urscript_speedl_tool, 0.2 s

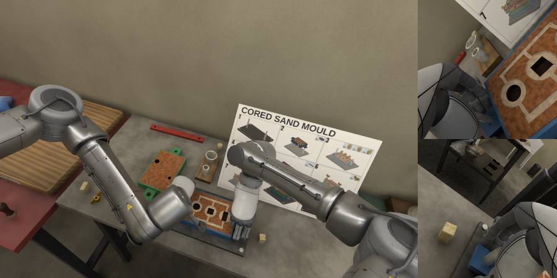R 148 673 275, 0 100 0, -32 0 -95, 40, tips 14 22 134, 26 79 136, 7 79 136, -11 46 62. L -46 671 341, -23 97 8, -33 0 -94, 41, tips 14 -22 134, 25 -80 136, 7 -80 135, -11 -46 62. Base. Camera 707, 5 73 68, 100 -7 0

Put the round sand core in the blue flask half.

speedl(in_tool([0.000, 0.000, -0.052, 0.00, 0.00, 0.00]), a=5) # right
rq_move(136) # right
set_thumb([-0.001, -0.005, 0.000]) # right
set_index([0.000, 0.000, 0.000]) # right
set_middle([0.000, 0.000, 0.000]) # right
set_ring([0.000, -0.004, 0.017]) # right
speedl(in_tool([-0.011, -0.002, -0.044, 0.00, 0.00, 0.00]), a=5) # left
rq_move(136) # left
set_thumb([0.000, 0.000, 0.000]) # left
set_index([0.000, -0.005, 0.000]) # left
set_middle([0.000, 0.000, 0.000]) # left
set_ring([0.000, 0.003, 0.019]) # left
set_base([0.000, 0.000, 0.00])
